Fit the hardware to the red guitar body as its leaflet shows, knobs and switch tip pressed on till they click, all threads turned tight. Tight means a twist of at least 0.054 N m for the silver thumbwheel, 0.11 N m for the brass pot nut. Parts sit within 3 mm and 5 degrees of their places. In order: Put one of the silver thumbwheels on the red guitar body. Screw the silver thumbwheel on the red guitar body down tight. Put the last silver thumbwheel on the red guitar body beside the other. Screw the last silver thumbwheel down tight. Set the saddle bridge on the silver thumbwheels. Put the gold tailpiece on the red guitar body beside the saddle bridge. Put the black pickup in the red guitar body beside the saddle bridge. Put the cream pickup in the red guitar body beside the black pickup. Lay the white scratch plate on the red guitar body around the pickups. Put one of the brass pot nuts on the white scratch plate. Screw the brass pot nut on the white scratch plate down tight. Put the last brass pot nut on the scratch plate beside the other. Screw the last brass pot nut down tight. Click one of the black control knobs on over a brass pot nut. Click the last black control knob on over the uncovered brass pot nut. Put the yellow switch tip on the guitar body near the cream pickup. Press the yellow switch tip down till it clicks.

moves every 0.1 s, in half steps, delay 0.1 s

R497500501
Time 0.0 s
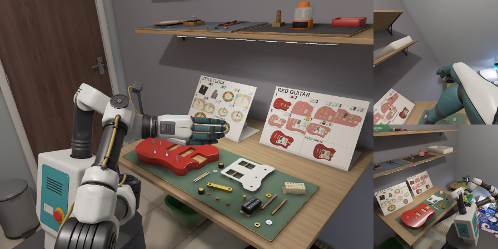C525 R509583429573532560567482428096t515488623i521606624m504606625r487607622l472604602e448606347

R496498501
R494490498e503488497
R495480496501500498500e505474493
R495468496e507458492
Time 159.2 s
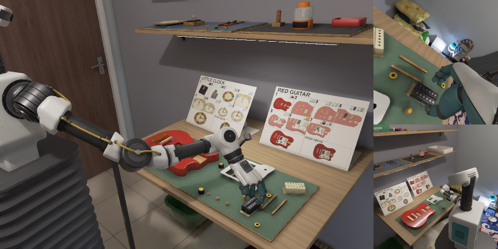C525 R547666450500600500565500424050t515514624i524579625m507579625r490540566l479539560e453618443

hold
hold
R501502498
hold
R501506496
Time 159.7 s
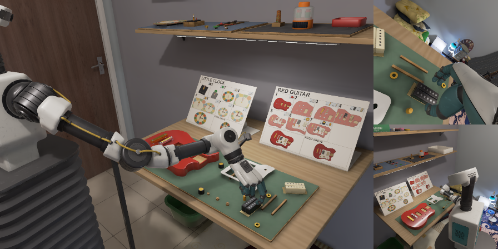C525 R547666451500600500565500424050t515514624i524579625m507579625r490540566l479539560e453618443

R503514497
R503522499
R503528499
R501530498
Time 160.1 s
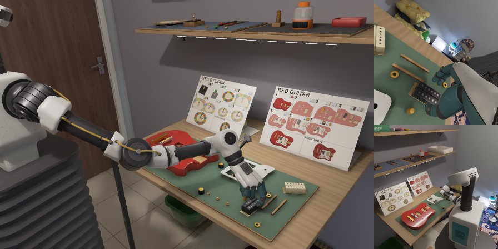C525 R547668451500600500565500424050t515514624i524579625m507579625r490540566l479539560e453618445

R501528498
R501522498
R501514498
R503510499t500505500i500495500m500495500
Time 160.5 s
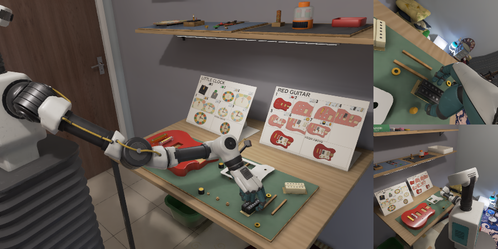C525 R547673451500600500565500424050t515514624i524579625m507579625r490540566l479539560e453618447

hold
Rt500505500i500495500m500495500
R501504496t500504500i500495500m500495500
Rt500504500i500495500m500495500
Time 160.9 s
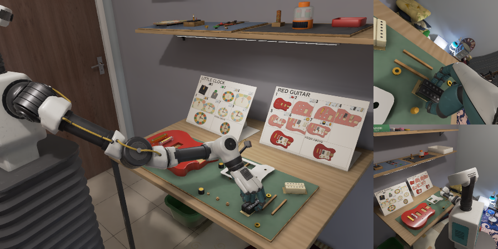C525 R547673451500600500565500424040t515519624i524574625m506574625r490540566l479539560e453618448

Rt500504500i500495500m500495500
Rt500499500i499500500m500498500
Rt501506499i499498500m500498499l500500499
Rt501513497i499495499m500495498r500500497l500500497
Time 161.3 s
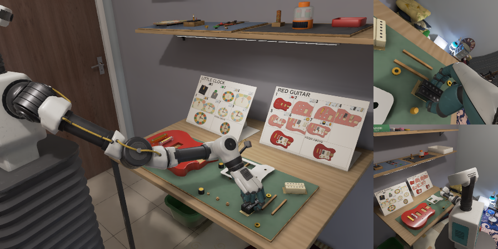C525 R547673451500600500565500424037t515520625i524571625m507571626r490540566l479539560e453618448

Rt502519496i500492498m499493497l501500497
Rt501517496m499492497r500500497
Rt501517496i499491498m499491497r500500497l501501498
Rr500500497l501500498
R501498498l500500498
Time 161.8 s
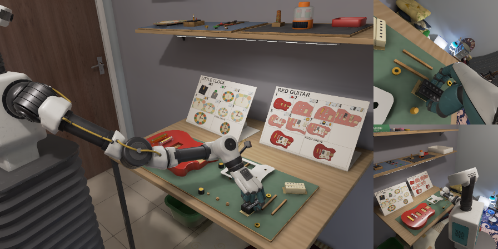C525 R547674451500600500565500424033t515522624i524570625m506570625r490540562l479539556e453618448

R501490498r500500497l500500498
R503482497
R503478497m500492498r500501497l500501498
R501472496
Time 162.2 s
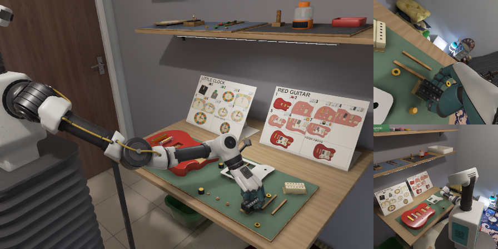C525 R547671451500600500565500424033t515522624i523570625m506570625r491540559l479540554e453618446

R501472498
R501482498r499501499l500501498
hold
hold
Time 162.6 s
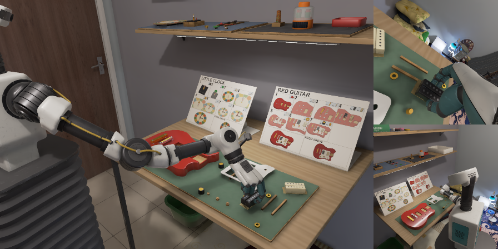C525 R547665451500600500565500424033t515522624i523570625m506570625r490541557l479541552e453617444

R501480498r500501499
R499454502
R494434517502500494500
R486432539503500486500
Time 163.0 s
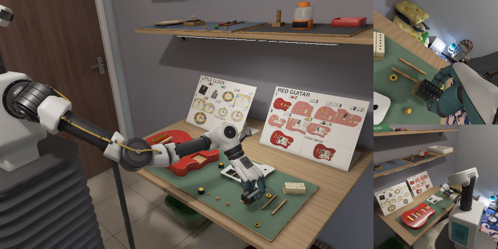C525 R547660451500600500565500424033t515522624i523570625m506570625r490542556l478541551e454617442

R476444561503498467500
R466466575505498451500
R457488584512498438500
R455500588515498435500
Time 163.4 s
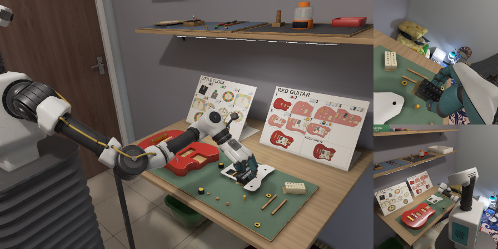C525 R543648464522597502564487425033t515522624i523570625m506570625r490542556l478541551e449622436

R451506595518496451500
R447504604518494473500
R446502608517492489500
R444502607513492500500
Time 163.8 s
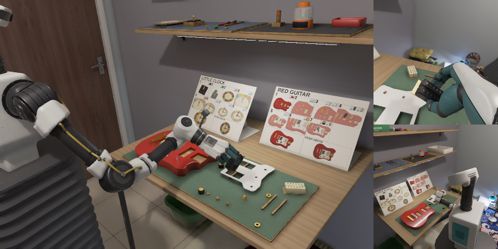C525 R534647485554583514559474424033t515522624i523570625m506570625r490542556l478541551e435635441

R439502603511494504500
R434500600512494507500
R430502598512492507500
R429500596512492507500
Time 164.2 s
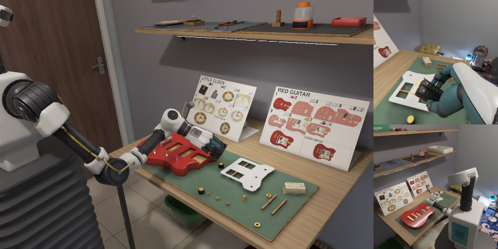C525 R520647509552582524563482424033t515522624i523570625m506570625r490542556l478541551e426640459

R424502594512492509500
R422502591509492510500
R419502588503494516500
R421500584492494527500
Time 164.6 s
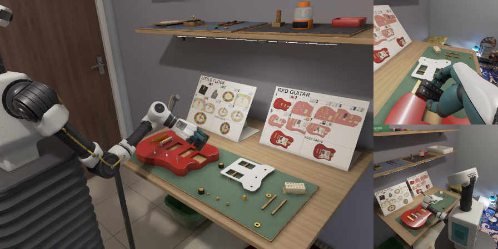C525 R504647530546583533568491427033t515522624i523570625m506570625r490542556l478541551e413641476

R430498577479494541500
R438498567465496549500t500517496r500501500
R443504558460498547500
R442512555461498543500
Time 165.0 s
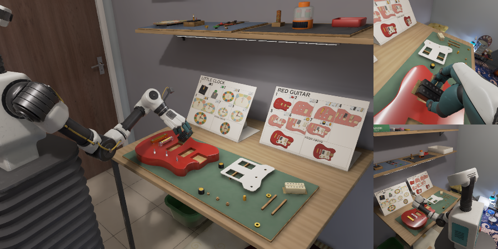C525 R487647547522595521571499430033t515522624i523570625m506570625r490542556l478541551e409631495

R449528541472498530500
R462550522486498514500
R481560506496500505500
R494550498
